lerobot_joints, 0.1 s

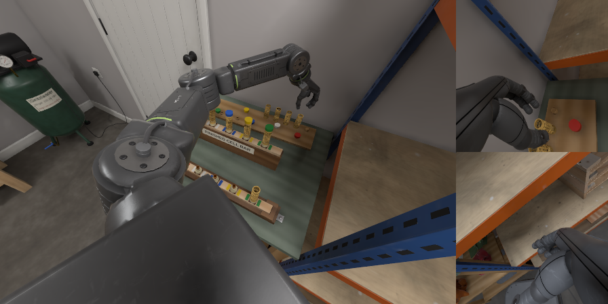R joints 111 127 -132 125 -76 57 -141, 264 -330 105, -14 87 -48, 76 -21 -62, 81, tips 13 -10 103, 18 89 104, 3 90 105, -11 90 102, -24 88 86. L joints 70 50 -62 72 77 -60 -4, 649 319 178, -1 -1 -100, -93 36 1, 33, tips 12 -17 105, 20 -62 106, 5 -62 106, -8 -33 55, -18 -33 50. Torso joints 792. Base. Head 53 53. Camera 97 60 594, 36 49 -80, 80 -60 0
{"right_j1.pos": 110.6, "right_j2.pos": 126.5, "right_j3.pos": -131.6, "right_j4.pos": 125.4, "right_j5.pos": -75.8, "right_j6.pos": 56.5, "right_j7.pos": -140.6, "right_grip.pos": 100, "right_thumb_x.pos": 12.5, "right_thumb_y.pos": -10.4, "right_thumb_z.pos": 103.3, "right_index_x.pos": 17.7, "right_index_y.pos": 89.0, "right_index_z.pos": 104.3, "right_middle_x.pos": 3.3, "right_middle_y.pos": 89.6, "right_middle_z.pos": 105.3, "right_ring_x.pos": -10.5, "right_ring_y.pos": 89.9, "right_ring_z.pos": 102.2, "right_little_x.pos": -23.7, "right_little_y.pos": 87.9, "right_little_z.pos": 85.8, "left_j1.pos": 69.6, "left_j2.pos": 50.1, "left_j3.pos": -62.4, "left_j4.pos": 71.9, "left_j5.pos": 76.9, "left_j6.pos": -60.2, "left_j7.pos": -3.6, "left_grip.pos": 40, "left_thumb_x.pos": 12.3, "left_thumb_y.pos": -16.6, "left_thumb_z.pos": 104.8, "left_index_x.pos": 19.9, "left_index_y.pos": -61.9, "left_index_z.pos": 105.6, "left_middle_x.pos": 5.3, "left_middle_y.pos": -61.6, "left_middle_z.pos": 105.8, "left_ring_x.pos": -8.0, "left_ring_y.pos": -33.4, "left_ring_z.pos": 55.0, "left_little_x.pos": -17.7, "left_little_y.pos": -32.6, "left_little_z.pos": 49.9, "t1.pos": 791.7, "forward.pos": 0.0, "left.pos": 0.0, "turn_left.pos": 0.0, "pan.pos": 53.4, "tilt.pos": 52.7}

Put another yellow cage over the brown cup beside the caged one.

{"right_j1.pos": 110.6, "right_j2.pos": 126.5, "right_j3.pos": -131.6, "right_j4.pos": 125.4, "right_j5.pos": -75.7, "right_j6.pos": 56.6, "right_j7.pos": -140.7, "right_grip.pos": 100, "right_thumb_x.pos": 12.5, "right_thumb_y.pos": -10.3, "right_thumb_z.pos": 103.3, "right_index_x.pos": 17.8, "right_index_y.pos": 89.0, "right_index_z.pos": 104.3, "right_middle_x.pos": 3.3, "right_middle_y.pos": 89.6, "right_middle_z.pos": 105.3, "right_ring_x.pos": -10.6, "right_ring_y.pos": 89.9, "right_ring_z.pos": 102.2, "right_little_x.pos": -23.7, "right_little_y.pos": 87.8, "right_little_z.pos": 85.8, "left_j1.pos": 70.0, "left_j2.pos": 41.8, "left_j3.pos": -64.1, "left_j4.pos": 57.3, "left_j5.pos": 68.9, "left_j6.pos": -55.2, "left_j7.pos": 3.2, "left_grip.pos": 40, "left_thumb_x.pos": 12.4, "left_thumb_y.pos": -16.4, "left_thumb_z.pos": 104.8, "left_index_x.pos": 19.9, "left_index_y.pos": -61.9, "left_index_z.pos": 105.6, "left_middle_x.pos": 5.2, "left_middle_y.pos": -60.7, "left_middle_z.pos": 105.7, "left_ring_x.pos": -8.1, "left_ring_y.pos": -33.3, "left_ring_z.pos": 54.9, "left_little_x.pos": -17.9, "left_little_y.pos": -32.9, "left_little_z.pos": 49.1, "t1.pos": 791.7, "forward.pos": 0.0, "left.pos": 0.1, "turn_left.pos": 0.0, "pan.pos": 53.4, "tilt.pos": 52.7}
